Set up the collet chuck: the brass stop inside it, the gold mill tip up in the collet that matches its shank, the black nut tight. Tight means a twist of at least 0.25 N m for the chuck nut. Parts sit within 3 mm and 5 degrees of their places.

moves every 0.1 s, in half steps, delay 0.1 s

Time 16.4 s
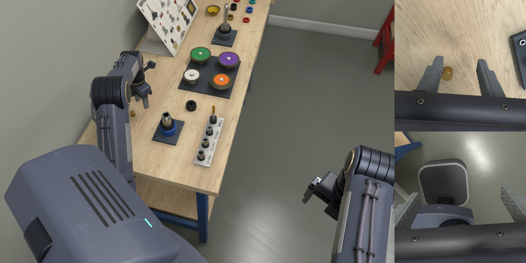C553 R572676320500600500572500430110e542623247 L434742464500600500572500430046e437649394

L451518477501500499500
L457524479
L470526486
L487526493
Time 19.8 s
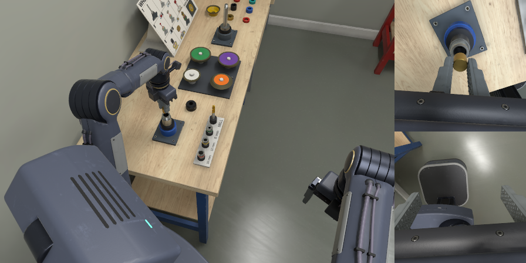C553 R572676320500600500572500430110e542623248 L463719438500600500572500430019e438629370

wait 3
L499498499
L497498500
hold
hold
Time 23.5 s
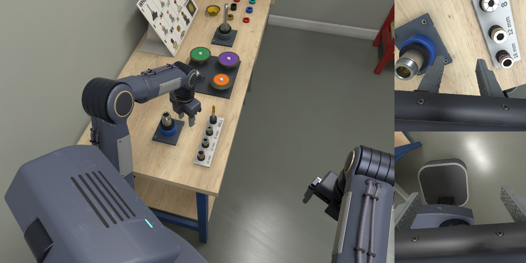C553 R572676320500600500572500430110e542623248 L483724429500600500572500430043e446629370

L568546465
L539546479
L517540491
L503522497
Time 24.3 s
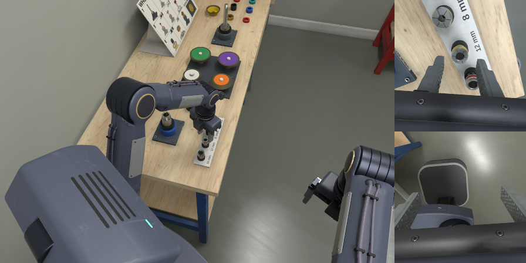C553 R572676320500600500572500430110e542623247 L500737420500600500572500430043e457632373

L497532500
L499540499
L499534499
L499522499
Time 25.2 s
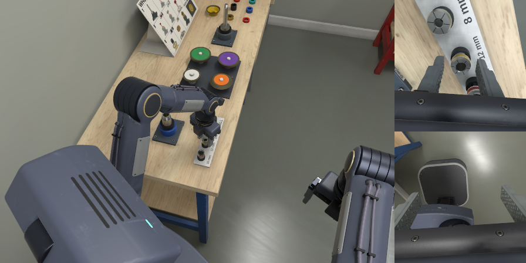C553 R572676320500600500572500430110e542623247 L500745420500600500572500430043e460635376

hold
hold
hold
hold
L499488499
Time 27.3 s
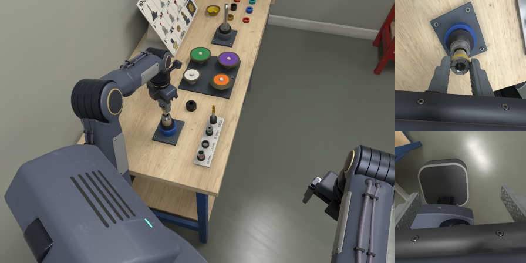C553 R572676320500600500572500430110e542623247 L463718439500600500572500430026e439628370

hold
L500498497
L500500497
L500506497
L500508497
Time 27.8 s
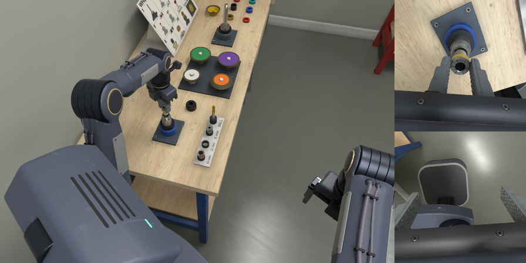C553 R572676320500600500572500430110e542623247 L463718439500600500572501430026e439628370

L500510497
L500508497
L499510499
L499508499
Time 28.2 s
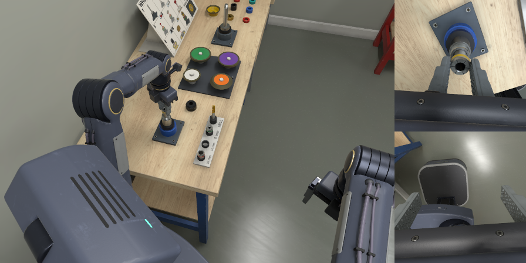C553 R572676320500600500572500430110e542623247 L463721438500600500572501430026e439629371

L500510497
L500508497
L500510497
L499508499
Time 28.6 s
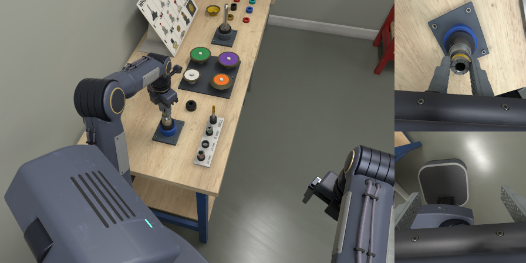C553 R572676320500600500572500430110e542623247 L463723438500600500572501430026e440629372

L499508499
L500508497
L500510497
L500508497500500500513
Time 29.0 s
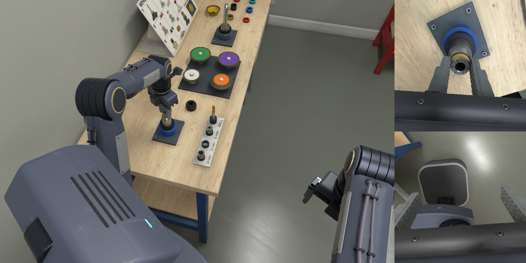C553 R572676320500600500572500430110e542623247 L463725438500600500572500430026e440630373

hold
hold
hold
hold
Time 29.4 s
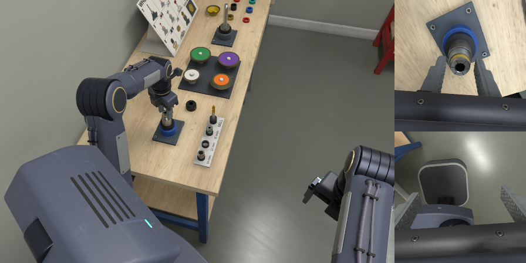C553 R572676320500600500572500430110e542623247 L463726438499600500572500430039e440630373

L499498499
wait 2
L499480499500500500495
L504460498
L524446503
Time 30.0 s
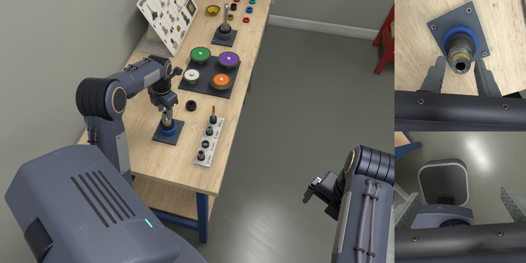C553 R572676320500600500572500430110e542623247 L463724439499600500572500430039e440630373

L547448508
L573472515
L591494519
L600508521
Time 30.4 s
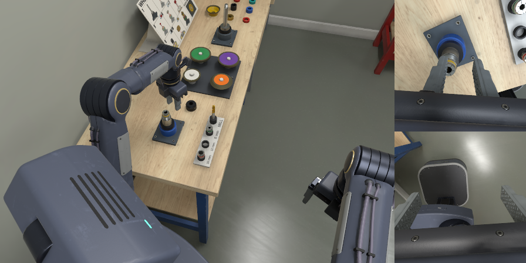C553 R572676320500600500572500430110e542623247 L474716441499600500572500430034e443630373

L597508521
L600510521500500497500
L596510520
L589508519
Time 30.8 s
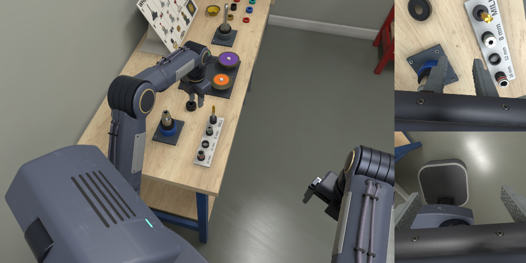C553 R572676320500600500572500430110e542623247 L494718446500600499572500430034e455636380

L576510515
L547516508
L523522505
L504516501
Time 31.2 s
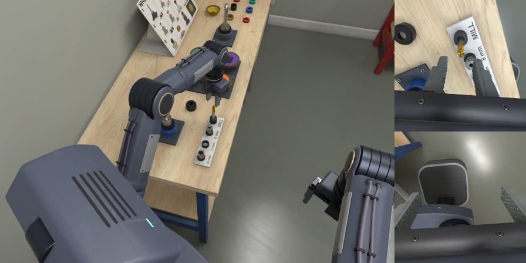C553 R572676320500600500572500430110e542623247 L508722449500600499572500430034e466644385

hold
hold
hold
L499516499
L499534499
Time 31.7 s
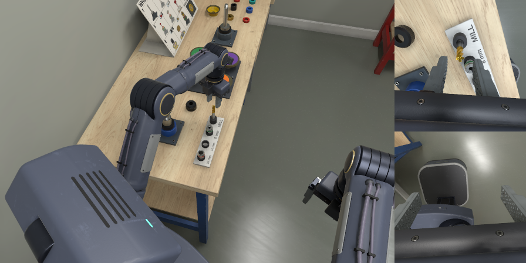C553 R572676320500600500572500430110e542623247 L508723449500600500572499430034e466645385

L499548499
L499548499
L500544500
L500538497
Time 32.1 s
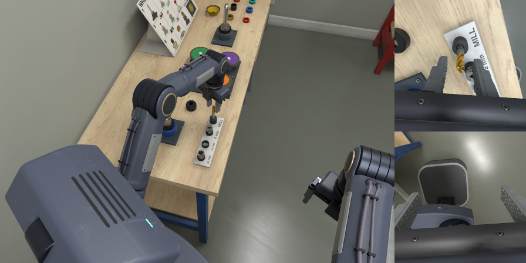C553 R572676320500600500572500430110e542623247 L508732449500600500572499430034e467647387

L500522497
L499506499
hold
hold
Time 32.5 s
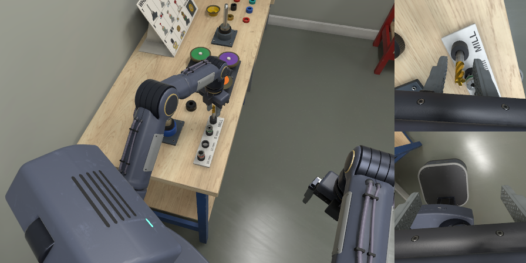C553 R572676320500600500572500430110e542623247 L508737449500600500572499430034e468649388

L499498499501500501472
hold
hold
hold
hold
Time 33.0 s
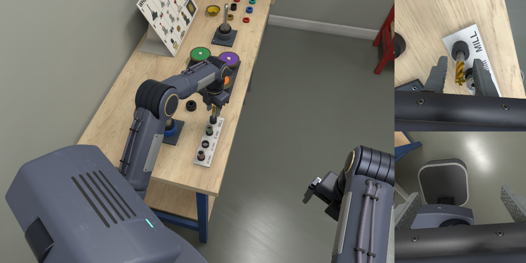C553 R572676320500600500572500430110e542623247 L508737449500600500572500430031e468649388

hold
hold
hold
L499488499
L499470499
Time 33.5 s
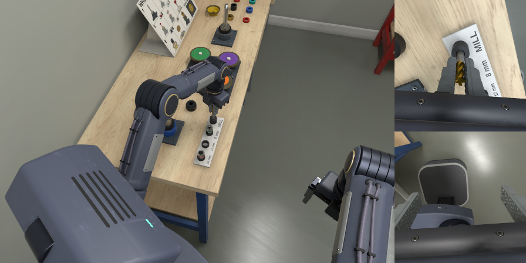C553 R572676320500600500572500430110e542623247 L508737449500600500572500430011e468649388

L499450499
L497436497
L480432492
L454430488
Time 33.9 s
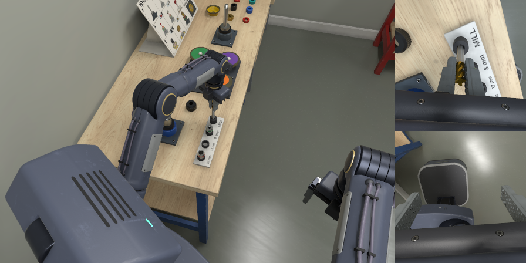C553 R572676320500600500572500430110e542623247 L508730449500600500572500430011e467646386

L430434482
L414440478
L407450477
L400450476
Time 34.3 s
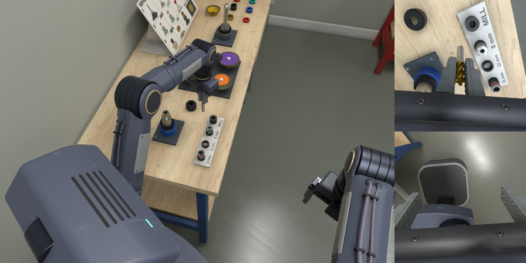C553 R572676320500600500572500430110e542623247 L496716446500600501572500430011e457637380

L401450474
L403450476
L407458477
L417474478
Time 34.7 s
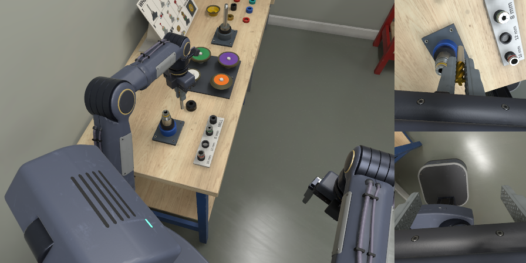C553 R572676320500600500572500430110e542623247 L476706442500600500572500430011e444629372

L437494483
L466516490
L487522496
hold
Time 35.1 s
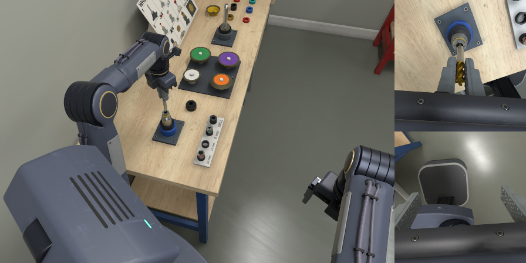C553 R571676320500600500572500430110e542623248 L463704439500600500572500430011e437627367

hold
hold
hold
hold
L501502499
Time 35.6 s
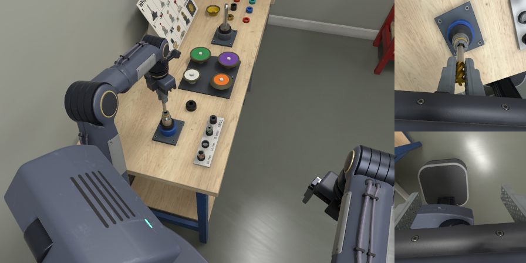C553 R572676320500600500572500430110e542623247 L462706439500600500572500430011e437627367

L500506497
L500508497
L500508497
L500508497
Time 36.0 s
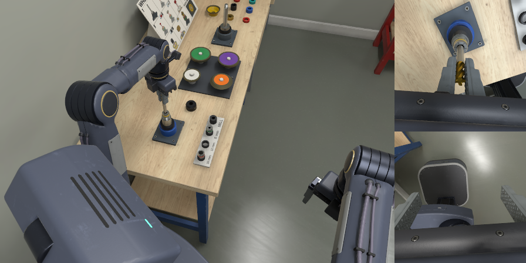C553 R572676320500600500572500430110e542623247 L463708439500600500572500430011e437627368

L499508499
L499510499
L500510497
L500508497
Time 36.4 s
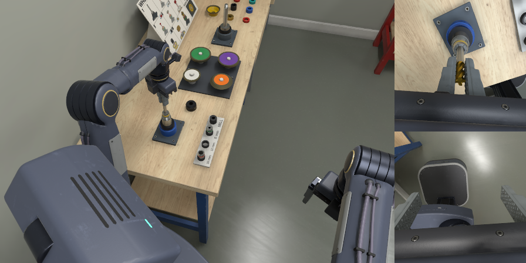C553 R572676320500600500572500430110e542623247 L463710439500600500572500430011e437627368

L500508497
L499508499
L499510499
L499510499
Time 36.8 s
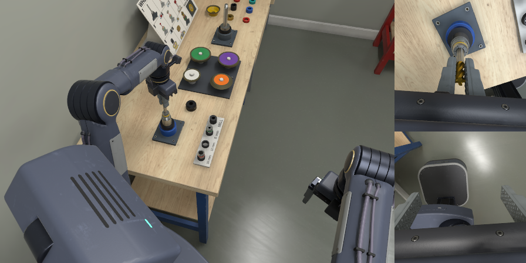C553 R572676320500600500572500430110e542623247 L463712439500600500572500430011e438628369

L500510497
L500508497
L500508497
L499508499
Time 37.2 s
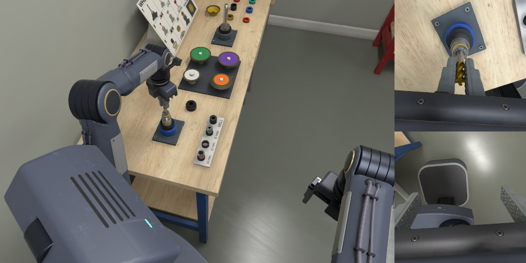C553 R572676320500600500572500430110e542623247 L463715439500600500572500430011e438628369

L499510499
L499510499
L500508497
L500508497
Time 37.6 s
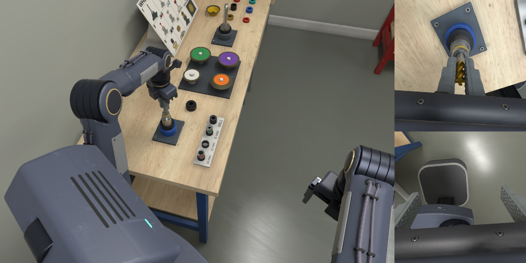C553 R572676320500600500572500430110e542623247 L463717439500600500572500430011e438628370

L500508497
L499508499500500500513
hold
hold
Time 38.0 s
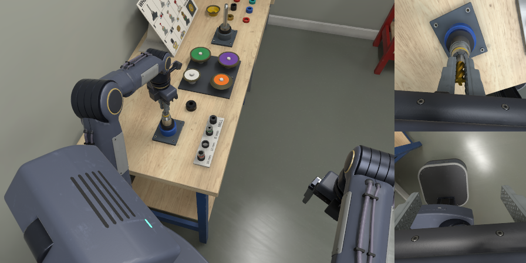C553 R572676320500600500572500430110e542623247 L463719439500600500572500430011e439629371

hold
hold
hold
hold
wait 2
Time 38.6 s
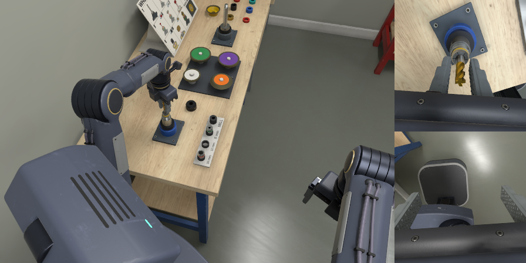C553 R572676320500600500572500430110e542623248 L463719439500600500572500430024e439629371

hold
L500476497501500499540
L500452497501498499540
L500426497500494500528
L500420500500484500500
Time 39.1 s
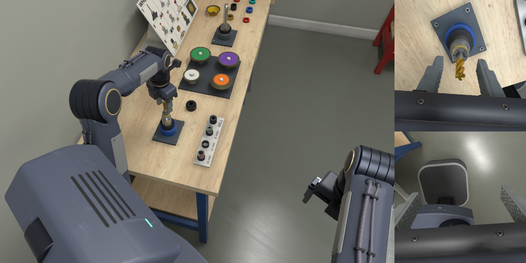C553 R572676320500600500572500430110e542623247 L463715439500600501572500430052e438628369

L505434507500462500500
L509458511500444500500
L515484519499432499500
L519506526499432499500
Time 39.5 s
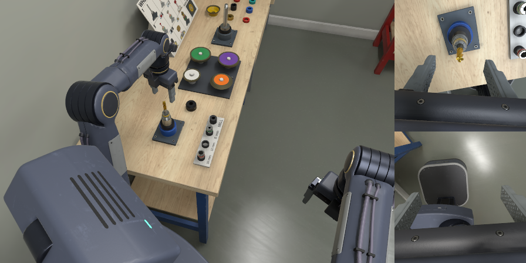C553 R572676320500600500572500430110e542623247 L464702440500600500586500450066e438627367

L524528533500430500500
L527546538500430500500
L529554540500432500500
L529558543500432500500
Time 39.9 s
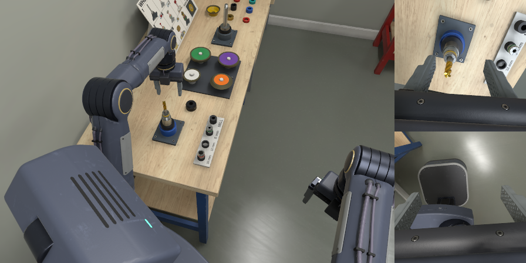C553 R572676320500600500572500430110e542623247 L469706447500600500600500496066e445631374

L530556541500432500500
L532558543503430500500
L530558541503432500500e554548539
L532560543501430499500
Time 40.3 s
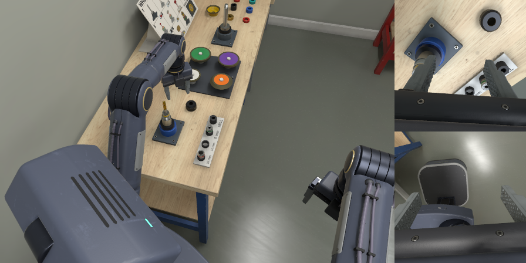C553 R572676320500600500572500430110e542623247 L475719456500600500590500544066e455639383

L532558543500432500500
L529556543500432500500
L527554538500436500500
L524548533501444499500
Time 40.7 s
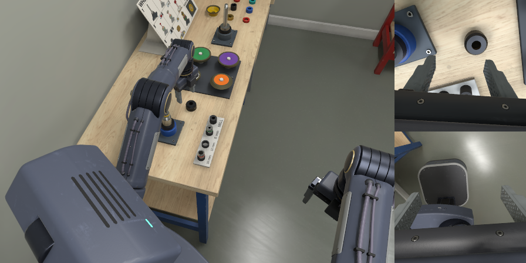C553 R572676320500600500572500430110e542623247 L482731465500600499559501581066e465651391

L516542521503464500500
L505534510503484500500
L501518501
hold
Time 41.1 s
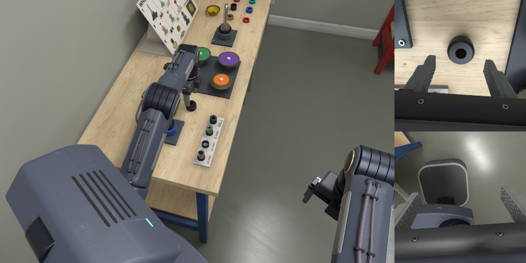C553 R572676320500600500572500430110e542623247 L485740470500600500534500594066e469660396

L501498499500500500500
L500498497
hold
L499500499
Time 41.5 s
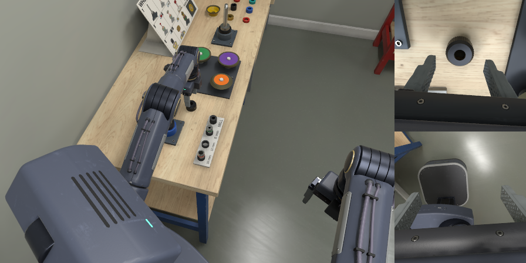C553 R572676320500600500572500430110e542623247 L485741470500600500534500594066e469661396

L499512499
L499528499
L497538497
L499540499
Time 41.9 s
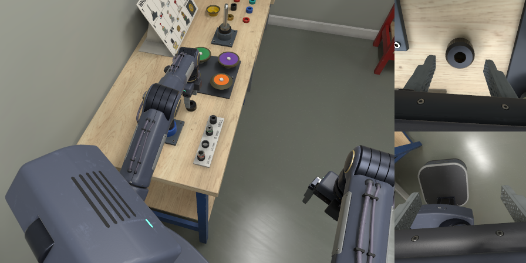C553 R572676320500600500572500430110e542623247 L485743470500600500534500594066e470662397

L497536497
L500530497
L500516497
L500506497
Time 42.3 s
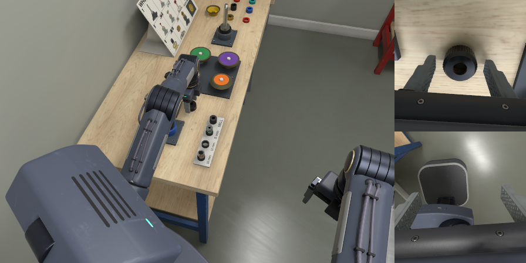C553 R572676320500600500572500430110e542623247 L485752470500600500534500594066e470665398

L499498499
hold
L499498499500500500469
hold
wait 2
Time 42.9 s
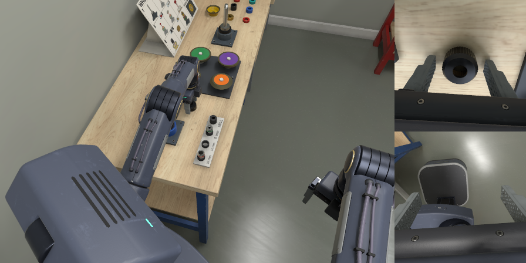C553 R572676320500600500572500430110e542623247 L485753470500600500534500594066e470665398

hold
hold
hold
hold
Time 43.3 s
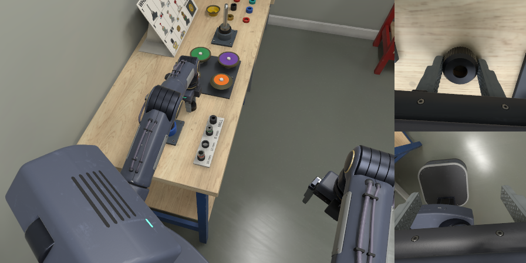C553 R572676320500600500572500430110e542623247 L485753470500600500534500594046e470665398

L500494497
L500476497
L500454497500498500500
L498428496501482499500
L494410492500462500500
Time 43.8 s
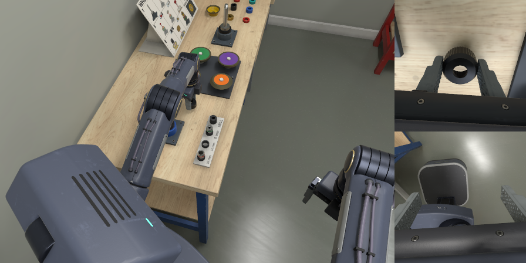C553 R572676320500600500572500430110e542623247 L485747470500600500532500595045e470663398

L488400484500442500500
L485402475500428500500
L477410466500424500500
L473412459500422500500
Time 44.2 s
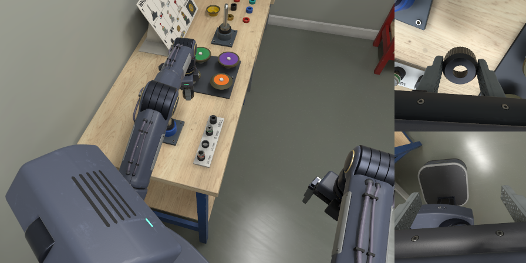C553 R572676320500600500572500430110e542623247 L483728467501600500489500599045e469654392

L464418451500422500500
L459422444500422500500
L455428437497422500500
L453428433497422500500
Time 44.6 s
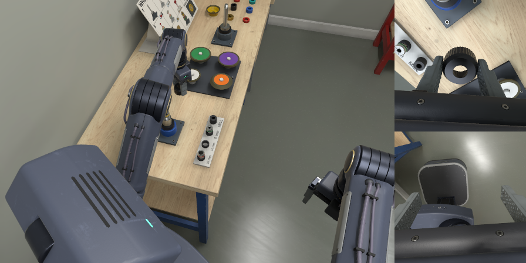C553 R572676320500600500572500430110e542623247 L475712457501600501439500579045e466641381

L453432433499422501500
L456440435499424501500
L464466445499434501500e495468449
L471496457500450500500e520486464
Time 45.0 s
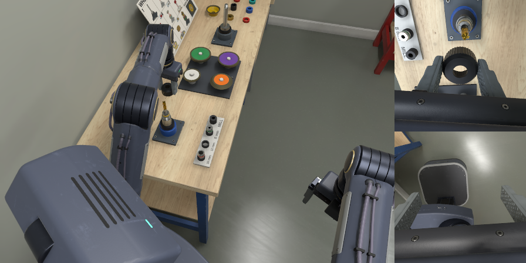C553 R572676320500600500572500430110e542623247 L466699443501600500406501535045e461629367

L483528474500472500500e540502483
L491550486e537512498
L494552495
L496542496
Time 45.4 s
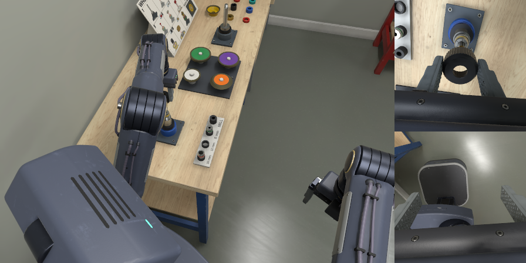C553 R572676320500600500572500430110e542623248 L463706439501600500402501518045e466628363

L497520497
hold
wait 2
L500508497
L500520497
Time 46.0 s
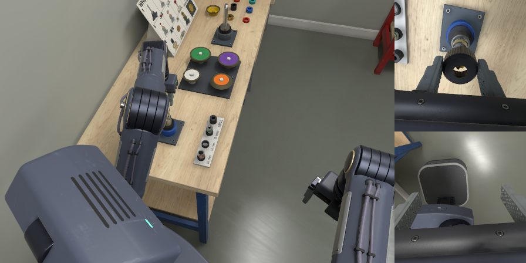C553 R572676320500600500572500430110e542623247 L463710439501600500402501518045e467629364

L500532497
L500536497
L498540496
L497538497
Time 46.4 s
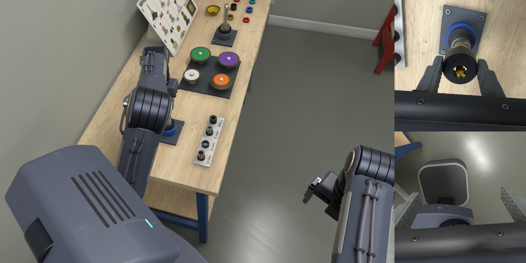C553 R572676320500600500572500430110e542623247 L463717439501600500402501518045e468631365

L499530499
L499524499
L498514496
L500510497
